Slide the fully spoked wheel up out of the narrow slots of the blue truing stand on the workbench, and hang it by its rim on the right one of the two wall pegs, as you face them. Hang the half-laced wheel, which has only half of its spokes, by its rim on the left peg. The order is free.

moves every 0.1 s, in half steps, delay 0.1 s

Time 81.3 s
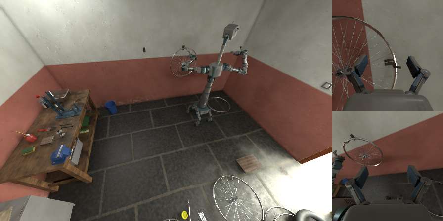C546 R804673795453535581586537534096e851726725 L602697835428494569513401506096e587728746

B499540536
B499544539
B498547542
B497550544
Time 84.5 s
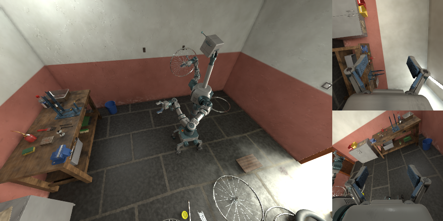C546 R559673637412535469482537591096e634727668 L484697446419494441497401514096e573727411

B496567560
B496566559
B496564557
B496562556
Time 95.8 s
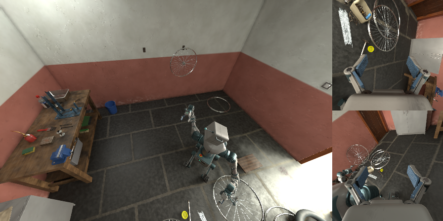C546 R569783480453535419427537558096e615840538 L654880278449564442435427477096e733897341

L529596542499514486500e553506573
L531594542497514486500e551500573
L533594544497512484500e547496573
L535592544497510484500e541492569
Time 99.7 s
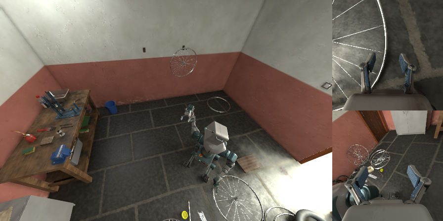C546 R568783480453535419427537558096e615840538 L700999324503589454401510513055e738906390

L506538476
L505534480500500500497
L503532482
L503532482
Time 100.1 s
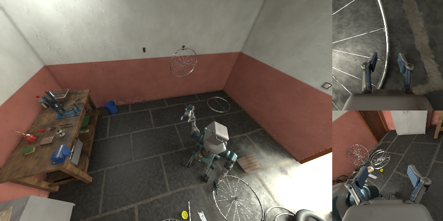C546 R568783480453535419427537558096e615840538 L701999318503588453401510512053e730909383

L503532482
L503530482500500500497
L501528484
L501524486
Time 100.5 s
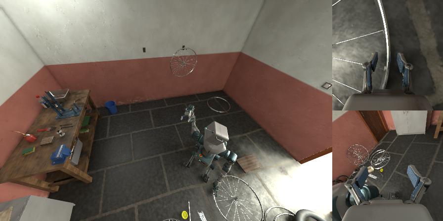C546 R568783480453535419427537558096e615840538 L702999314503588453401510512050e721911376

L500514494
hold
hold
L502500500500500500460
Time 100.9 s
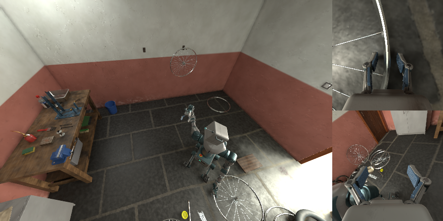C546 R568783480453535419427537558096e615840538 L701999312503588453401509512049e715912372

L502500500500500500460
L502500500500498498460
L508500499500498496460
L512502497500500496473
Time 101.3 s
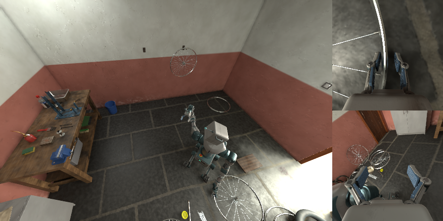C546 R568783480453534419427537558096e615840538 L700999312501588453401508512027e715912372

hold
hold
hold
L516484495506494500500
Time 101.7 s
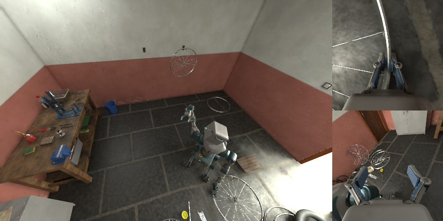C546 R568783480453535419427537558096e615840538 L700999312501588453401508514012e715912372

L518468493512492503500
L512440497513492513500
L502412500512496523500e625460512
L498394502510498527500e627448508
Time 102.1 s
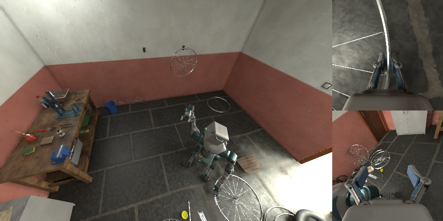C546 R569783480453535419427537558096e615840538 L702999311494592461401498510013e729909372

L494386496506498526500e608444501
L491384493501498522500e590442498
L487380487501498522500e578442493
L487376487501498520500
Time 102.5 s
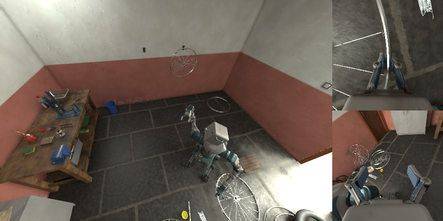C546 R569783480453534419427537558096e615840538 L701998310477590464403478508013e754897371

L485376485501498520500
L485380483501496520500
L483380479499496520500e545444483
L482380477499496520500e539444483
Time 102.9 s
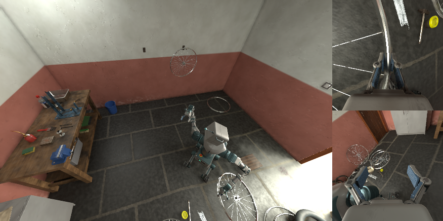C546 R569783480453535419427537558096e615840538 L698973307463586465408462505013e768883368

L482382477499494520500
L480380475499494520500
L480380475499494520500e527448484
L478380471497492522500e521454491
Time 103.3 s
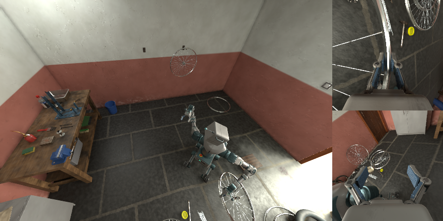C546 R569783480453535419427537558096e615840538 L694948302450579464415447501013e777869364

L478384471497492522500e517458491
L478382469498492524500
L476382468498492524500
L474382466496490524500
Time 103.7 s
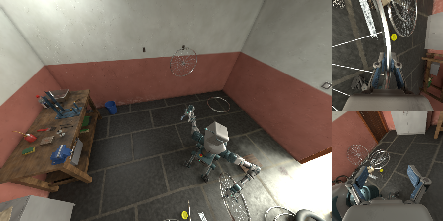C546 R569783480453535419427537558096e615840538 L690928296440570461425433496013e782858362

L472384464494488526500e501502508
L469388460494488528500e494518506
L467388456492486533500e488528501
L465392454490484533500
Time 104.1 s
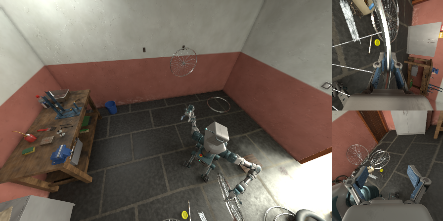C546 R569783480453535419427537558096e615840538 L684905288430555454442419492013e783857362

L467400454490484533500
L465404454490484531500
L461402454490482529500
L457394459488482527500e426598479
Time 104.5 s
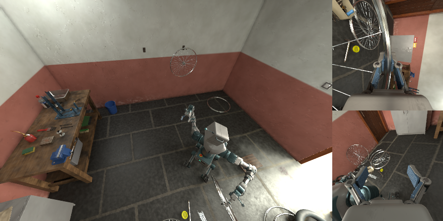C546 R569783479453535419427537558096e615840538 L675882276426530440469405491013e777869362

L457390463489480523500e410598468
L456390469493480516500e404576448
L452388473495480510500e401554426
L450390477494480504500e402532410
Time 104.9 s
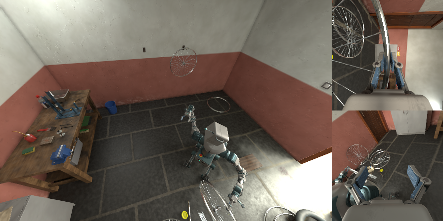C546 R569783479453535419427537558096e615840538 L665861268432512427489401495015e757890357

L449388479494480502500e401514400
L449386483494480502500e397500397
R500498506 L451388485494480504500
L451386491494480504500
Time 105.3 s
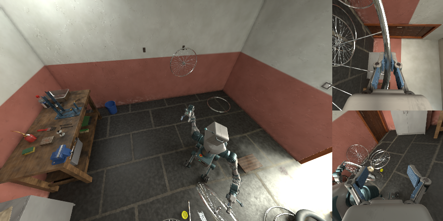C546 R569783479453535419427537558096e615840538 L656842263443507418493400496013e734895338

L452384497494482504500
L452380505494486504500
L455382513494488504500e393438431
L457384521496488502500
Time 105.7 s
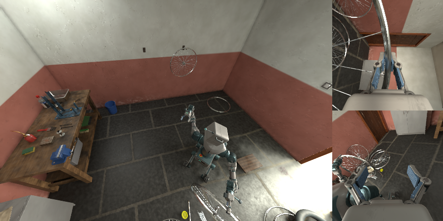C546 R569783480453535419427537558096e615840538 L646820262457503410497400498012e710885319

L460386529498488500500
L462386537498490500500
L465386540498492500500
L467388540498492500500
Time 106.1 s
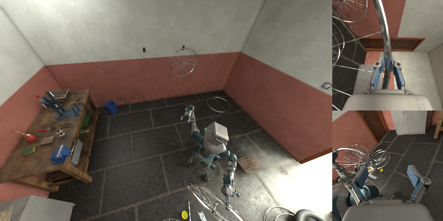C546 R568783480453535419427537558096e615840538 L636795268468502405498400498012e688867308

L469390540496494502500
L474406536494494502500
L480426527
L489456515498500500500
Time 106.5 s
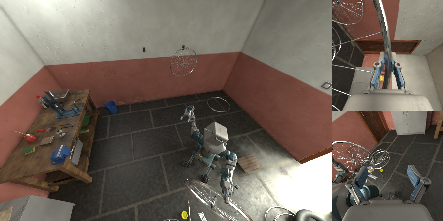C546 R568783480453535419427537558096e615840538 L629775275475501403499400499012e671845305

L499478508
hold
L506492502498500500500
hold
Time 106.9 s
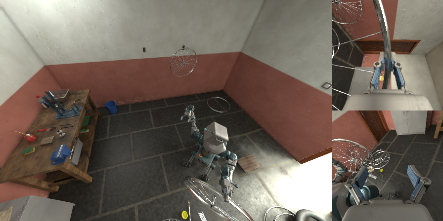C546 R568783480453535419427537558096e615840538 L628772277474501403498400499012e669841305

hold
L504492504502500500500
L504490504
R504494504 L504484504
